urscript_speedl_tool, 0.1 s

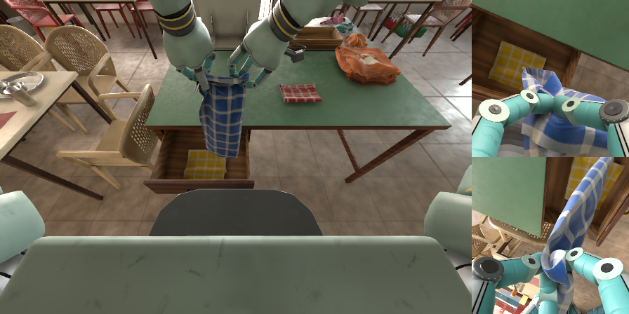R 9 242 394, -48 82 30, -35 13 -93, 1, tips 0 -9 143, 8 4 143, -8 2 143. L -88 243 384, 4 93 37, 61 -32 73, 0, tips 0 10 142, 7 0 142, -7 -3 141. Base. Head 0 58. Camera 1389, 0 85 53, 100 0 0

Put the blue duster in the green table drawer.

speedl(in_tool([-0.056, 0.071, 0.051, -0.06, 0.02, -0.05]), a=5) # right
rq_move(209) # right
set_thumb([0.000, 0.000, 0.000]) # right
set_index([0.000, 0.000, 0.000]) # right
set_middle([0.000, 0.000, 0.000]) # right
speedl(in_tool([0.045, -0.100, 0.004, 0.03, 0.01, -0.07]), a=5) # left
rq_move(215) # left
set_thumb([0.000, 0.000, 0.000]) # left
set_index([0.000, 0.000, 0.000]) # left
set_middle([0.000, 0.000, 0.000]) # left
set_base([0.000, 0.000, 0.00])
set_head([0.00, 0.00])
